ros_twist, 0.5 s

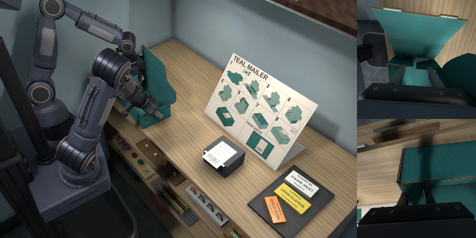R 458 -57 41, 54 1 -84, 0 100 1, 32. L 447 141 81, 1 0 -100, 100 2 1, 58. Base. Camera -42 -977 1043, 39 59 -71, 83 -56 -1

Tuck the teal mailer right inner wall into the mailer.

right_twist: {linear: {x: 0.002, y: -0.017, z: 0.000}, angular: {x: -0.02, y: -0.02, z: 0.01}}
right_gripper: {position: 0.019}
left_twist: {linear: {x: 0.000, y: 0.000, z: 0.000}, angular: {x: 0.00, y: 0.00, z: 0.00}}
left_gripper: {position: 0.059}
cmd_vel: {linear: {x: 0.000, y: 0.000}, angular: {z: 0.000}}
